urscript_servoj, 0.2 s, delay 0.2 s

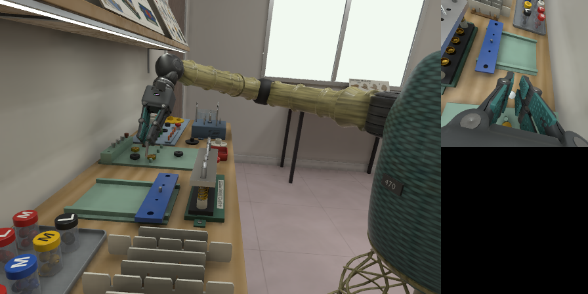R joints 89 62 100 105 -68 -66 -38, 760 -225 109, 18 60 -78, 97 -21 6, 14. Torso joints 444. Base. Camera 617 493 315, -8 -95 -30, -100 6 7
servoj([1.5512, 1.0749, 1.7501, 1.8322, -1.1910, -1.1450, -0.6667])
rq_move(224)
set_torso([0.444])
set_base([0.000, 0.000, 0.0000])

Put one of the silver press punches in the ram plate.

servoj([1.6408, 1.0735, 1.7813, 2.0335, -1.2048, -1.2870, -0.4745])
rq_move(239)
set_base([0.000, 0.000, 0.0002])
